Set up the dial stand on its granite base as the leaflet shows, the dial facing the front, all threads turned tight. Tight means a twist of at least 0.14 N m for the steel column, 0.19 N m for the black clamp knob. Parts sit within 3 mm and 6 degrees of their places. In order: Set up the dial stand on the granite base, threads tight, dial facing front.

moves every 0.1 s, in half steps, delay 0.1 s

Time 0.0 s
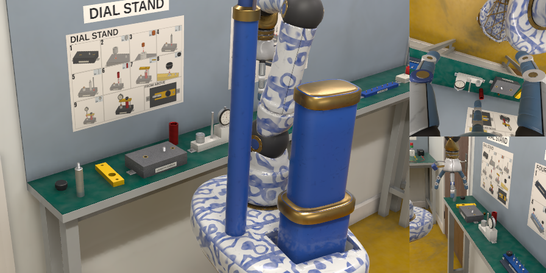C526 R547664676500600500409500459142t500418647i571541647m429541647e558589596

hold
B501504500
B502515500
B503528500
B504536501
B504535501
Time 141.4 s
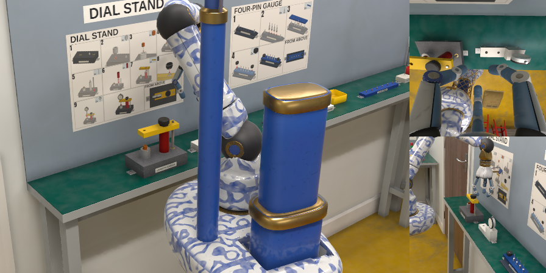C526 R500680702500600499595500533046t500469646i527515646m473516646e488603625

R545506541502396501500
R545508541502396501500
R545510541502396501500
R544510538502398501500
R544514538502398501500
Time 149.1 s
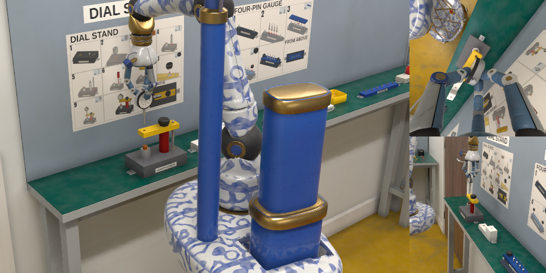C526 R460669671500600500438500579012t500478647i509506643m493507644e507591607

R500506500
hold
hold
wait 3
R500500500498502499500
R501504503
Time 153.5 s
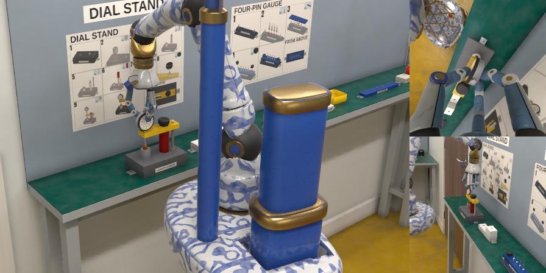C526 R460686672499600495442504581015t500476647i510507643m493508644e501593611

Rt500498500i503501500m497501500
Rt500495500i508504501m492504501
Rt500494499i510505502m486506502
Rt500497499i510505502m487505502
Rt500501500i507503502m491503502
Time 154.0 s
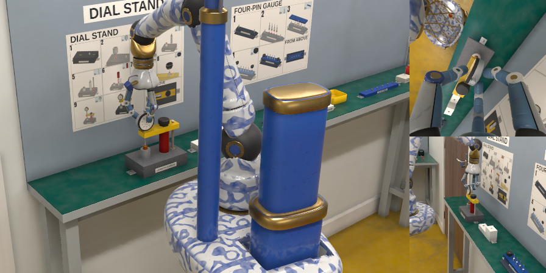C526 R460686672499600495442504581035t500470646i519512645m481513645e501593611

hold
R500492500i503501501m498501501
R502484501
R503470499m499500500
R501456498
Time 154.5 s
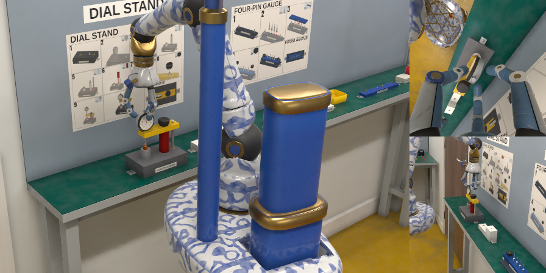C526 R460683672499600495442504581039t500472647i524514646m476514647e502592610

R499434493
R498418481
R500432443498500499500
R500460405
R500482392
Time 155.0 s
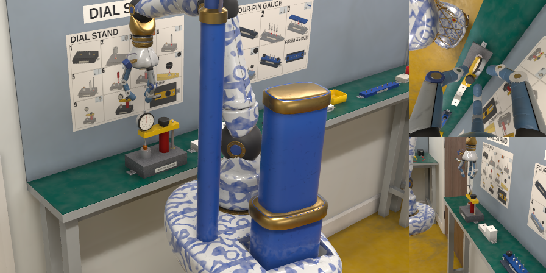C526 R460667660499600495442503581040t500472647i524514646m476514646e514589604

R500494396
R500500416
R499502437
R498502457
R501502470
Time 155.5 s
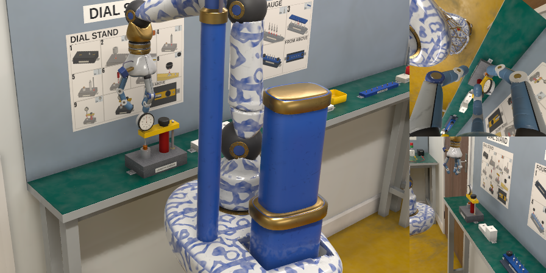C526 R460666640499600495442504581040t500472647i524514646m476514646e527588599

R501500485
R500500496
hold
hold
hold
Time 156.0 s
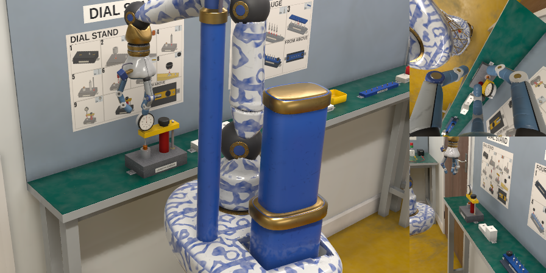C526 R460666638499600494442504581040t500472647i524514646m476514646e528588599

hold
hold
hold
hold
hold
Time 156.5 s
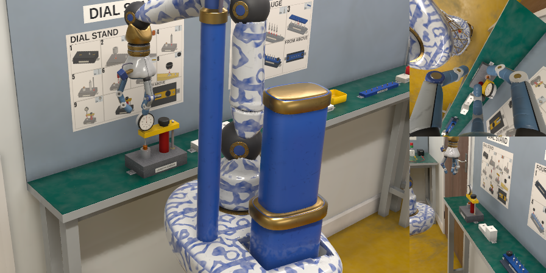C526 R460666638499600494442504581040t500472647i524514646m476514646e528588599

done
